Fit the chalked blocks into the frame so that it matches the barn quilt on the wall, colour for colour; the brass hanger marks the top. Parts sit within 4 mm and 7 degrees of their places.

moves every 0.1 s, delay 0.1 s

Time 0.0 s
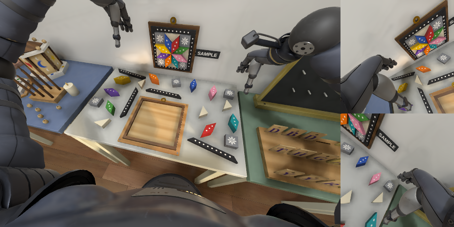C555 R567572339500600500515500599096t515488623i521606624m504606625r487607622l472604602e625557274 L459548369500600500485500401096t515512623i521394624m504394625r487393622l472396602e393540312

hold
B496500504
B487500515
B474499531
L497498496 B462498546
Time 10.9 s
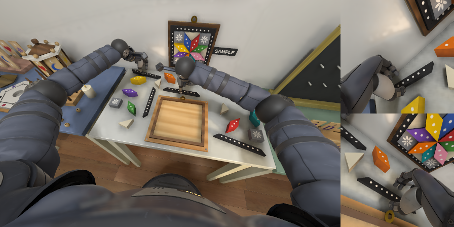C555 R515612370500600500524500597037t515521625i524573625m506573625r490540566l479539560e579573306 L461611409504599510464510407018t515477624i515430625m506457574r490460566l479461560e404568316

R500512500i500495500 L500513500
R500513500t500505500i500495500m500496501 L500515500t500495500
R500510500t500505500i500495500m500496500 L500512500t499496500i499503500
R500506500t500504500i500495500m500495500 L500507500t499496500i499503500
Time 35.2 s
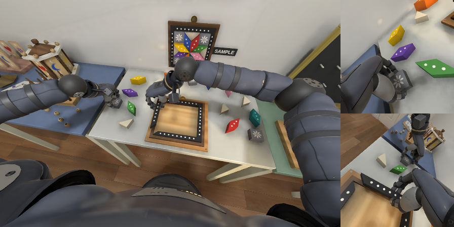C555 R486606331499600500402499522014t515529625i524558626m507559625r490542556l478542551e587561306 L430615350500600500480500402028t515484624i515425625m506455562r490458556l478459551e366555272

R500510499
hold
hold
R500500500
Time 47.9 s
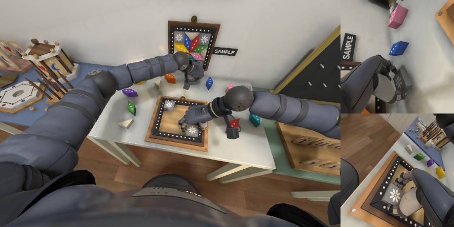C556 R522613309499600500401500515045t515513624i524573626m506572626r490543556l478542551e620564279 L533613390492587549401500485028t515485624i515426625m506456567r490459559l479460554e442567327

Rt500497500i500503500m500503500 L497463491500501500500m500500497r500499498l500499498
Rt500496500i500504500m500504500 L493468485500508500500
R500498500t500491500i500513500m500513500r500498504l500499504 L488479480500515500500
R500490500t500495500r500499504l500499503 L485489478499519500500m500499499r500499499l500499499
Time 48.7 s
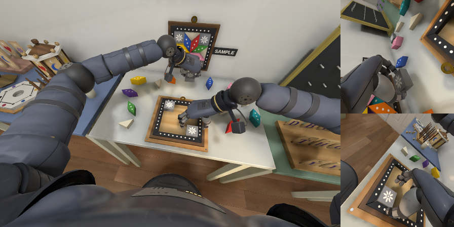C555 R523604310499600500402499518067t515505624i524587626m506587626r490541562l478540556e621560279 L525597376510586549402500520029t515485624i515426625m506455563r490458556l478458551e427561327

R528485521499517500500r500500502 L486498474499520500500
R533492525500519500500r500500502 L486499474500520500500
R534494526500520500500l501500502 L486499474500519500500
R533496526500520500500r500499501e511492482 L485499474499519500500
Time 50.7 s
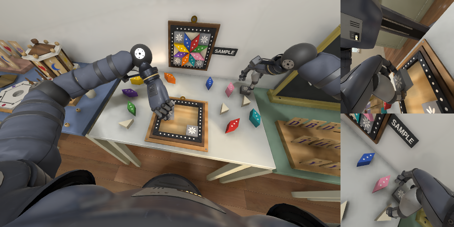C555 R591597362499600499505501600067t515506624i524587626m506587626r490540566l479539559e630553266 L496599320550587499504499600029t515485624i515426625m506455563r490458556l478458551e405569317

R531509524501519499500 L492519485499511500500
R525517520501515499500 L496521492500506500500
R517524514500511499500 L499519497
R509525507 L500511499
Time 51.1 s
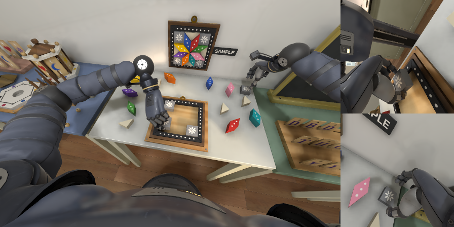C555 R604604372500600499531501595067t515506624i524587626m506587626r490540566l479539559e626556273 L493607314550586491517500598029t515485624i515426625m506455563r490458556l478458551e405574315

R503521502
R500512499501500500500
R500504499
hold
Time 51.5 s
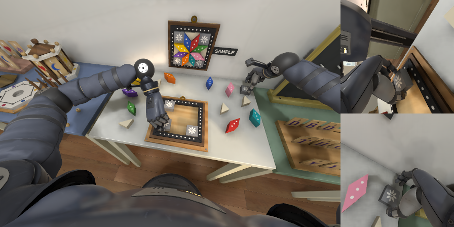C555 R605610372500600500533500595067t515506624i524587626m506587626r490540566l479539559e625558273 L493608314550586492517500599029t515485624i515426625m506455563r490458556l478458551e405574315

hold
R499507500t500505500i500496500m500496500e500498500 L499502500499501501500
R499513500m500495500 L499504500
R500513500t500505500i500495500m500495500 L500507500
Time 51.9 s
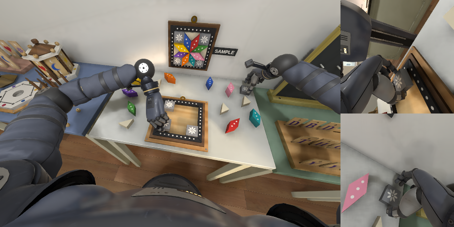C555 R605612372500600500532500595063t515508624i524586626m506585626r490540566l479539559e625558273 L493609314549587490518501598029t515485624i515426625m506455563r490458556l478458551e405574315

R500509500t500505500i500495500m500495500 L500509500
R500504500t500504500i500495500m500494500 L499507499
Rt500504500i500495500m500494500 L498505499
Rt500504500i500495500m500494500 L498503499
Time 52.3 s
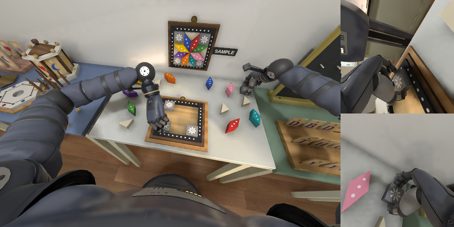C555 R605615372500600500532500595050t515514624i524579626m506578626r490540566l479539559e625559273 L493612314549587490518501598029t515485624i515426625m506455563r490458556l478458551e405576315

Rt500504500i500495500m500494500 L499502499
Rt500499500i500495500m500499500 L499501499
Ri500498500m500500499
Rt500506500i499498500m500497499r500500499
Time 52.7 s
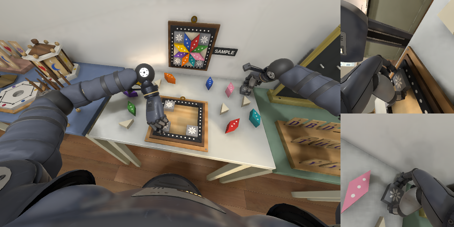C555 R605615373500600500532500595047t515513624i524575626m506575626r490540566l479539559e625559273 L492613314549587490518501598029t515485624i514426625m506455563r490458556l478458551e405576314

Rt500512499i499497499m500494498r500500497l500500498
Rt501516498i499495499m500492498 L500500500
Rt501514498r500500497l501500497
R500499499t501514498i500493499m500492498r500500497 Lt501490499i501510498r500499500
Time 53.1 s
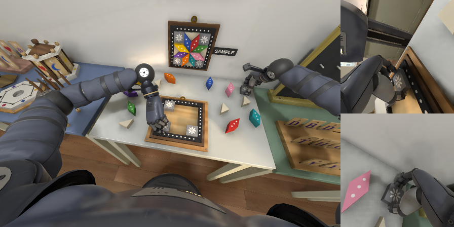C555 R605615373500600500532500595044t515515624i523575625m507574625r490540564l478539558e625559273 L492613313549587490518501598029t515485624i514426625m506455563r490458556l478458551e405576314

R500491499l501501498 Lt500497500i500503500
R500481500r500500497l501500498 Lt500501500i500499500r500501500
R499470500m499492498l500500498 Lt500502500i500498500r500501500
R496464498r500501497l500500498 Lt500503500i500497500
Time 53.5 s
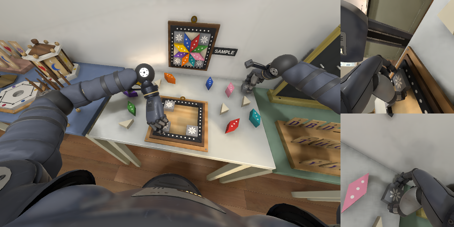C555 R605610372500600500532500595044t515515624i524574625m507574625r490540561l479540555e625558273 L492613314549587490518501598031t514486624i514425625m506455563r490458556l478458551e405576314

R481467492500499500500 Lt500504500i500496500
R465476484499498500500r500501497l500501498 L500498500t500505500i500491500m500501505r500500503l500501504
R454485480499497500500e499492502 L500490500t501502500i501493500m500501506r500501503l500501503e498493502
R451490479500497500500 L499481500500500501500i501496500m500500506r500501507l501502506e499488504
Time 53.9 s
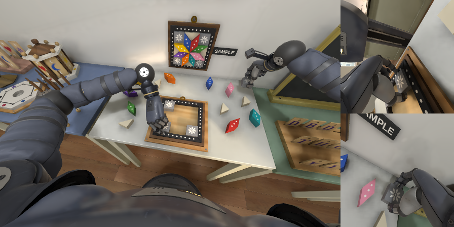C555 R595598368500600500531500595044t515515624i524574625m506574625r490541558l478540553e626554273 L492612314549587490518501598038t514491624i514418625m507456565r490458557l478459552e405576314

R450494478500497500500r500501499l500501499 L494472500501498506500m500500506l500501502e499482506
R451497478500497500500 L488468500502495511500m500500506l500500502
R451498478499497500500 L482476501502493511500r500501503l500500502
R450499478499497500500r499501499 L478489502501492508500r500500502
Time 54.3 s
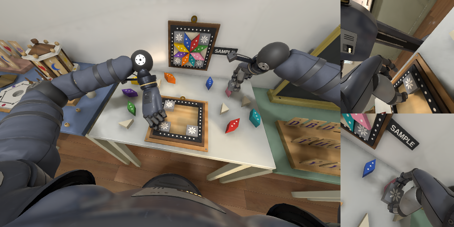C555 R574596359500600500526500596044t515515624i524574625m506574625r490542556l478542552e624552276 L488601314540592494513500599039t515490624i515416625m506456573r490459563l478460556e404569316

R450500478500497500500 L476496502500492507500r500500502
R450502478500497500500e484499520 L476497502500492507500l501501502
R451503478499497501500e481499522 L477497502500492507500l501500501
R451504478499497501500e477502524 L477498502500492507500l500500501
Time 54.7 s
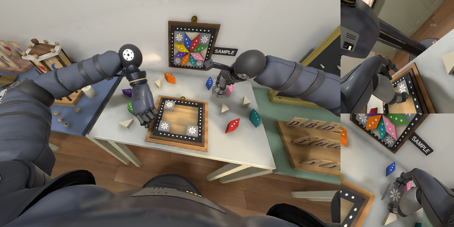C555 R553596349500600500522500597044t515515624i524574625m506574625r490542556l478542551e619553283 L478599315530595499501500600039t515490624i515416625m506456574r490460566l479461559e397565313

R451507478499497500500e475503525 L476499503500491507500l500500501
R453509479500497500500 L476500503500491507500
R463515483500497500500 L476500502499492507500
R474521488 L477501502499492507500
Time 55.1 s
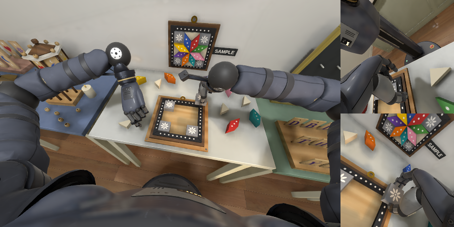C555 R533599341500600500518500598044t515515624i524574625m506574625r489542556l478542551e608554294 L468599316520598502489500599039t515490624i515416625m506456574r490460566l479461560e390562308

R488523494 L478502502499492507500
R497519498 L477503503498491508500
R500511500 L473507504497490510500
L471512504497490512500e489495489
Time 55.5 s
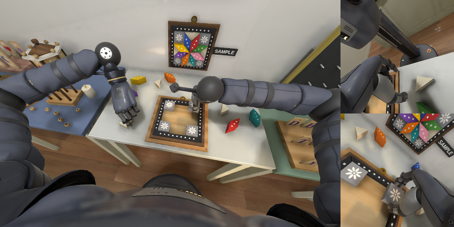C555 R528608338500600500517500599044t515515624i524574625m506574625r489542556l478542551e603560297 L455600318507600501474501597039t515490624i515416625m506456574r490460566l479461560e384560302

L480516502498493508500
L493517501
L499512500
hold
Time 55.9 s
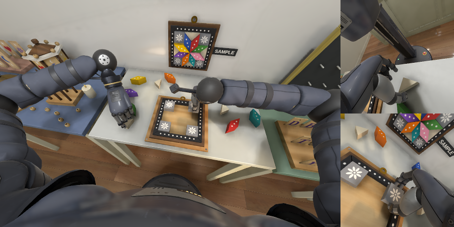C555 R528608338500600500517500599044t515515624i524574625m506574625r489542556l478542551e603560297 L450607318500600500468500595039t515490624i515416625m506456574r490460566l479461560e382560300

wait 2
Li500499500m500500501
Lt499505501i502493501m499499512
Lt499513501i505489501m498490532
Lt500518499i506482499m499461547
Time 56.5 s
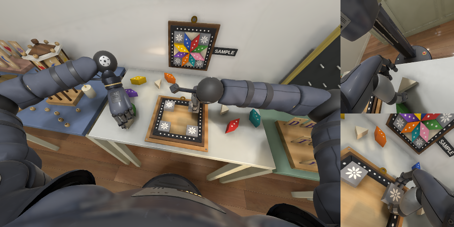C555 R528608338500600500517501599044t515515624i524574625m506574625r489542556l478542551e603560297 L450607318500600500468500595041t515491624i515414626m506457577r490460566l479461560e382561300

Lt500517498i506484498m501441538
Li504489498m502455519
Lt500505499i503496499m502474502
Lm500488500
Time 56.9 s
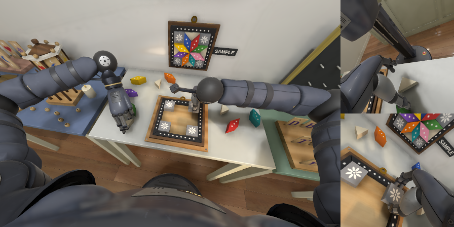C555 R528608338500600500517500599044t515515624i524574625m506574625r489542556l478542551e603560297 L450607318500600500468500595096t515511623i522394624m506405626r490460566l479461560e382561300

Lm500492500
R500501500 Lt500492501i500508501m500511500
R500503499500499499500 L500502500t500488501i500512501m500511499
R500506499 L501503500t500487501i500514501m500511500
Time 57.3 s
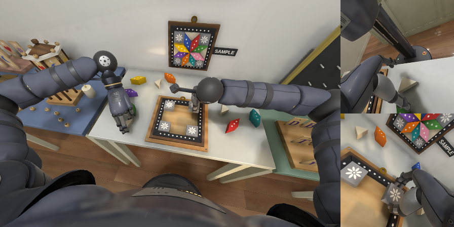C555 R528608338500600500517500599044t515515624i524574625m506574625r489542556l478542551e603560297 L450607318500600500468500595096t515511623i524396625m506397626r490460566l479461560e382561300

R500508499 Lt500487500i500511500m500512500
R501508500 L500502500t500487500i500511500m500512500
R502506501 Lt500487500i500511500m500512500
R502504501 Lt500495500i500510500m500505500
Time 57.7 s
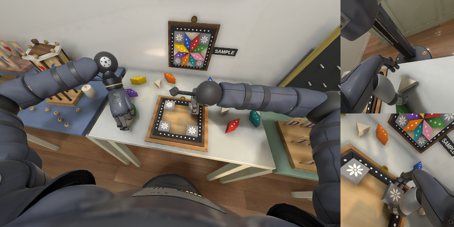C555 R528612338501600499516500599044t515515624i524574625m506574625r489542556l478542551e603562296 L450608318500600500468500595061t515492624i524414626m506416625r490460566l479461560e382561300

R501503501 L500501500t500496500i500505500m500505500
Lt500497500i500503500
hold
L500501499i500503500
